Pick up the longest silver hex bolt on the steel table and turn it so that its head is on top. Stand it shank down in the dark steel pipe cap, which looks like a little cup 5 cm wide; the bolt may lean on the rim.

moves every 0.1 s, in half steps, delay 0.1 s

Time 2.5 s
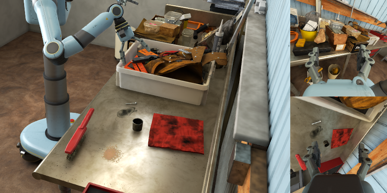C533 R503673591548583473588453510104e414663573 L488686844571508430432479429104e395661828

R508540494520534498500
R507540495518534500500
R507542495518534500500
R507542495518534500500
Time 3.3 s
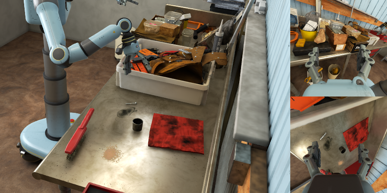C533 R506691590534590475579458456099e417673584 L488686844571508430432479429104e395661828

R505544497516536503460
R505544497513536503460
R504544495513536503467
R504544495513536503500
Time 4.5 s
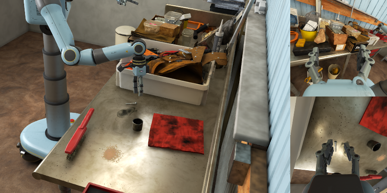C533 R509719588506598481526481405034e427679599 L488686844571508430432479429104e395661828

R501510498502510501500
R501504498500506500500
hold
hold
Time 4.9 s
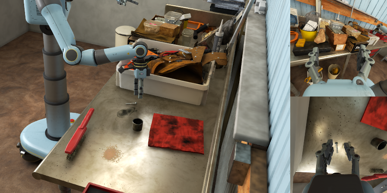C533 R509721588504598482519482404034e428679600 L488686844571508430432479429104e395661828

R497502500
R493512499500498500500
R489524501500498500491
R489534501
R492540501
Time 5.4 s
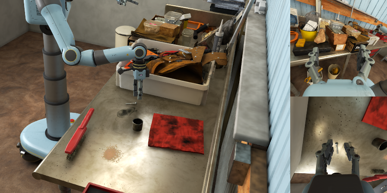C533 R508723588504598482520482404034e427680600 L488686844571508430432479429104e395661828

R496536499
R498528499500498500500
R498518499
R498512499
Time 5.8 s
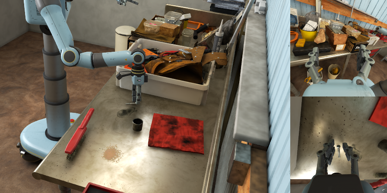C533 R507731588504598482520482404025e425681601 L488686844571508430432479429104e395661828

R498508499
R498510499
R500508497500500500474
R500508497
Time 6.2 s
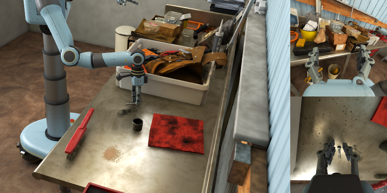C533 R507731588504598482521482404025e425681602 L488686844571507430432479429104e395661828

hold
hold
hold
hold
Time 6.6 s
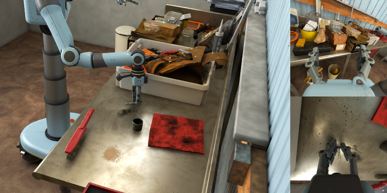C533 R507732588504598482521482404012e425681602 L488686844571507430432479430104e395661828

hold
hold
R498492496500504494500
R500478494498508487500
R501458490494512482500
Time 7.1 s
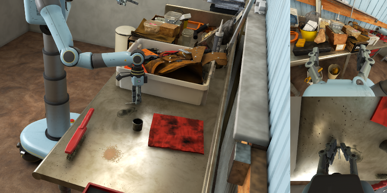C533 R507731588506598482518481404011e425682601 L488686844571508430432479430104e395661828

R503446487493516478500
R504442480491518474500
R504446474491518471500 L500500500
R503450466489520470500
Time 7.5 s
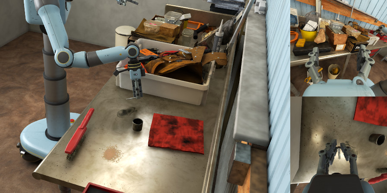C533 R508720584519595474503473404011e419681596 L488686844571507430432479429104e395661828

R503456463491520471500
R503462460491520471500
R502466457491518471500
R502470454492518469500
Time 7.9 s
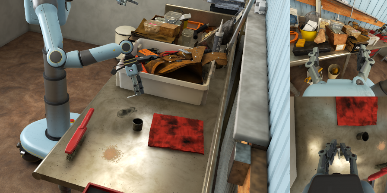C533 R508712576534587464483468407011e412679588 L488686844571507430432479430104e395661828

R503474453493518468500
R502478452493518468500
R503482450493516468500
R503484450493516468500
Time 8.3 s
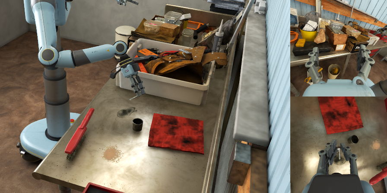C533 R509707566547575454463469412011e405674580 L488686844571507430432479430104e395661828

R503488447496516468500
R503490447497514466500
R504494446499512465500
R503498444499512465500
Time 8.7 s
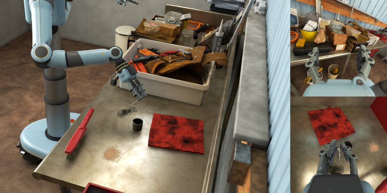C533 R510705554557561446447477418011e399669574 L488686844571507430432479430104e395661828

R501500443501510464500
R500504442501508464500
R500508442503506466500
R500512450505504467500
